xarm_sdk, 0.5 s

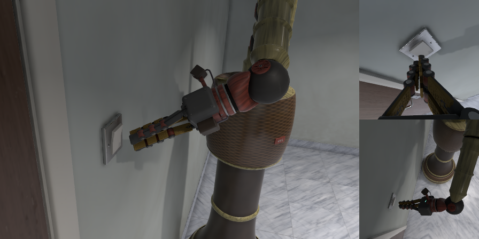R 432 -759 1310, -49 -72 -50, -43 69 -58, 0. Camera 954 -999 1609, -77 50 -40, 52 85 5
arm.set_servo_cartesian([431.6, -758.7, 1310.0, -130.5, -40.3, 174.5])
arm.set_gripper_position(0)

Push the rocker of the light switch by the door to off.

arm.set_servo_cartesian([413.0, -774.9, 1307.5, -130.5, -40.3, 174.4])
arm.set_gripper_position(2)
